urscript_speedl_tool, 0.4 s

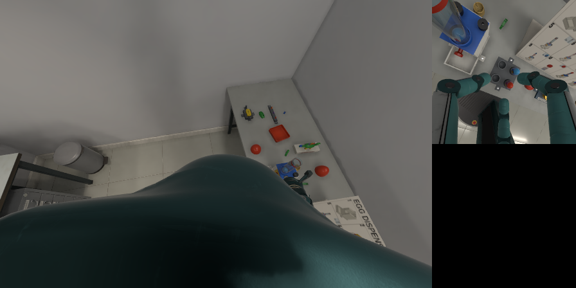R 343 721 89, 39 92 1, 14 -5 -99, 50, tips 0 -33 152, 29 17 152, -29 17 152. Base. Camera 962, 0 91 42, 100 0 0

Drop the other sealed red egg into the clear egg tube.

speedl(in_tool([-0.147, 0.120, 0.179, -0.10, 0.32, -0.63]), a=5)
rq_move(170)
set_thumb([0.000, 0.000, 0.000])
set_index([0.000, 0.000, 0.000])
set_middle([0.000, 0.000, 0.000])
set_base([0.000, 0.000, 0.000])
